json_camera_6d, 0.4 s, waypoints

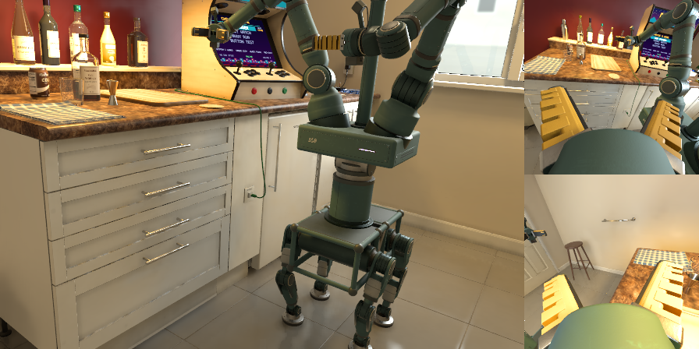R -203 -540 1589, -17 33 -93, -98 -16 12, 87. L 178 -352 1123, -67 -18 72, 74 -17 65, 87. Camera 936, 6 -96 -28
{"right": {"position": [-0.203, -0.540, 1.589], "rotation": [0.105, -0.931, -0.349, -0.980, -0.157, 0.125], "gripper": 0.087}, "left": {"position": [0.178, -0.352, 1.123], "rotation": [-0.004, -0.970, -0.242, 0.739, -0.166, 0.653], "gripper": 0.087}}

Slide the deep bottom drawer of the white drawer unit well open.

{"right": {"position": [-0.205, -0.509, 1.598], "rotation": [0.104, -0.932, -0.348, -0.980, -0.156, 0.125], "gripper": 0.087}, "left": {"position": [0.176, -0.321, 1.131], "rotation": [-0.005, -0.970, -0.244, 0.739, -0.168, 0.652], "gripper": 0.087}}
